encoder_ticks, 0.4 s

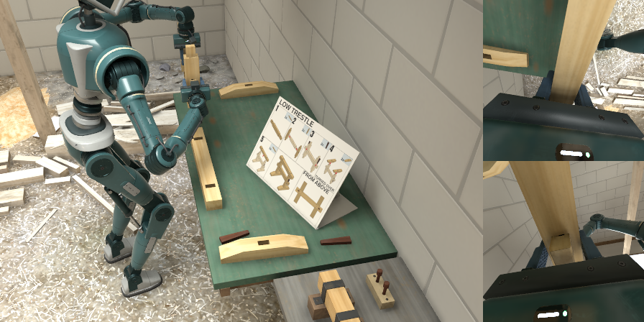R joints -4 51 -20 128 123 -30 -76, 365 -86 240, 35 94 0, -94 35 0, 56. L joints 81 31 -76 104 85 -101 140, 438 102 227, 0 1 -100, -93 36 0, 36. Torso joints 404. Base. Camera -385 -1714 1220, 41 68 -61, 86 -52 0
2006,2630,1817,3499,3447,1710,1187,56,2973,2404,1180,3228,3011,900,3639,36,404,0,0,2048

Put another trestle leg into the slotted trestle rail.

2089,2617,1727,3489,3398,1748,1234,46,2976,2402,1179,3229,3010,897,3649,0,404,0,0,2048
